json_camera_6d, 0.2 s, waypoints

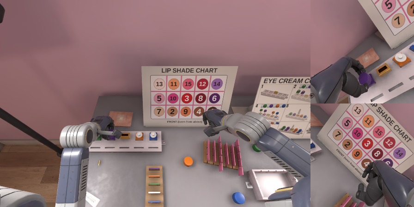R 228 106 629, -1 61 79, -20 -78 59, 9, tips 17 30 106, 18 64 108, 7 43 74, -10 40 66, -21 39 60. L -206 131 646, 0 61 79, 0 79 -61, 30, tips 14 -25 124, 24 -70 125, 6 -70 125, -10 -43 56, -22 -42 51. Base. Head 0 53. Camera 662, 0 -61 -80
{"right": {"position": [0.228, 0.106, 0.629], "rotation": [-0.980, 0.156, -0.127, -0.201, -0.779, 0.594], "gripper": 0.009, "thumb": [0.017, 0.030, 0.106], "index": [0.018, 0.064, 0.108], "middle": [0.007, 0.043, 0.074], "ring": [-0.010, 0.040, 0.066], "little": [-0.021, 0.039, 0.060]}, "left": {"position": [-0.206, 0.131, 0.646], "rotation": [1.000, 0.002, -0.005, -0.004, 0.793, -0.609], "gripper": 0.030, "thumb": [0.014, -0.025, 0.124], "index": [0.024, -0.070, 0.125], "middle": [0.006, -0.070, 0.125], "ring": [-0.010, -0.043, 0.056], "little": [-0.022, -0.042, 0.051]}, "base": [0.000, 0.000, 0.000], "head": [0.002, 0.920]}

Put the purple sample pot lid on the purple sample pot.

{"right": {"position": [0.228, 0.106, 0.629], "rotation": [-0.980, 0.156, -0.127, -0.201, -0.779, 0.594], "gripper": 0.009, "thumb": [0.017, 0.030, 0.106], "index": [0.018, 0.064, 0.108], "middle": [0.007, 0.043, 0.074], "ring": [-0.010, 0.040, 0.066], "little": [-0.021, 0.039, 0.060]}, "left": {"position": [-0.205, 0.134, 0.650], "rotation": [1.000, 0.002, -0.005, -0.004, 0.793, -0.609], "gripper": 0.016, "thumb": [0.015, -0.040, 0.120], "index": [0.023, -0.062, 0.123], "middle": [0.006, -0.063, 0.122], "ring": [-0.010, -0.043, 0.056], "little": [-0.022, -0.042, 0.051]}, "base": [0.000, 0.000, 0.000], "head": [0.001, 0.919]}
